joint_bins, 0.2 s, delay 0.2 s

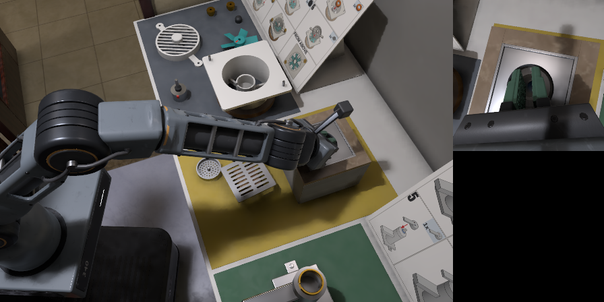R joints -12 44 76 -131 -27 -68, 700 207 108, 53 47 -70, 67 -74 1, 14. Torso joints 430. Camera 548 -225 816, -7 50 -87, 100 5 -5

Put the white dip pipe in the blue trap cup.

128 128 129 130 128 126 24 128
